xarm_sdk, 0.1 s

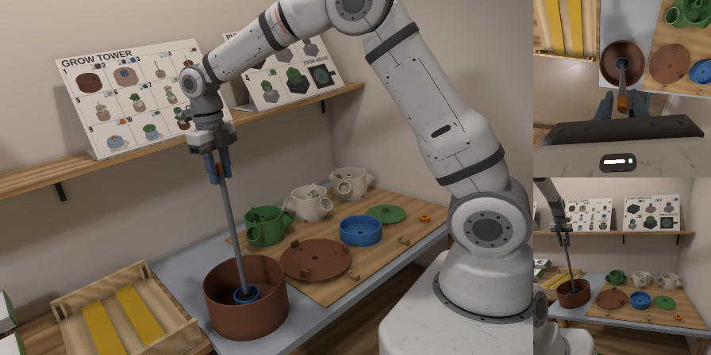R 585 154 406, 0 0 -100, 7 -100 0, 32. Camera -108 612 698, 71 -61 -36, -69 -71 -16
arm.set_servo_cartesian([584.8, 154.0, 405.6, -179.9, 0.0, 4.2])
arm.set_gripper_position(245)

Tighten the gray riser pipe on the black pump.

arm.set_servo_cartesian([585.4, 153.2, 405.3, -179.9, 0.0, 4.2])
arm.set_gripper_position(0)
